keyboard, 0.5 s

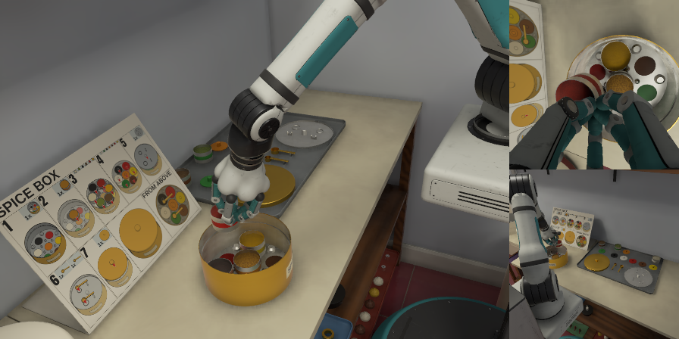R -89 552 720, -25 95 21, 22 26 -94, 3, tips 0 -8 147, 14 -2 146, 4 6 145, -7 12 145, -10 -2 147. Base. Camera 708, -5 53 85, 100 9 0

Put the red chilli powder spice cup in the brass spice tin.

> a3 f38 w2 j1 x3
